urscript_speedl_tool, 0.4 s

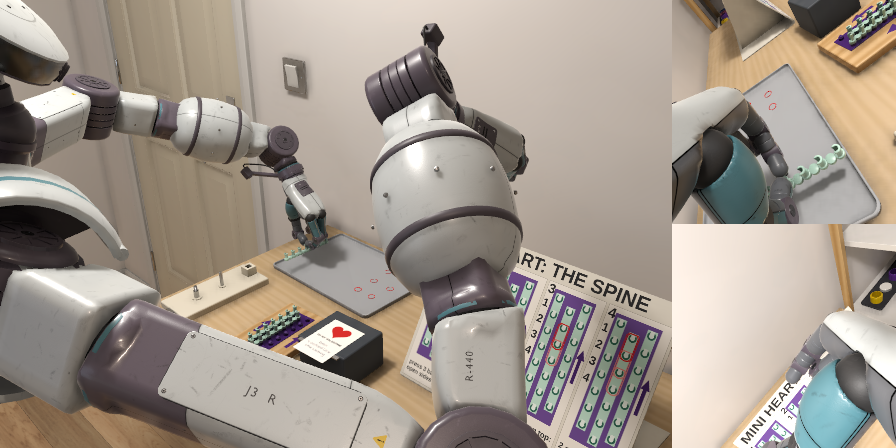R 185 377 955, -3 62 78, 93 30 -20, 46, tips 20 13 152, 21 103 153, 9 54 93. L -104 781 1490, 1 100 0, -67 0 75, 0, tips 24 -45 134, 28 -67 135, 9 -55 84. Camera 832, -2 44 90, 100 5 0

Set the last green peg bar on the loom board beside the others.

speedl(in_tool([0.000, 0.000, 0.000, 0.00, 0.00, 0.00]), a=5) # right
rq_move(157) # right
set_thumb([0.000, 0.000, 0.000]) # right
set_index([0.000, 0.000, 0.000]) # right
set_middle([0.000, 0.000, 0.000]) # right
speedl(in_tool([0.163, -0.153, -0.025, 0.00, 0.02, -0.07]), a=5) # left
rq_move(254) # left
set_thumb([0.000, -0.006, -0.004]) # left
set_index([0.000, 0.003, 0.000]) # left
set_middle([0.000, 0.000, -0.007]) # left
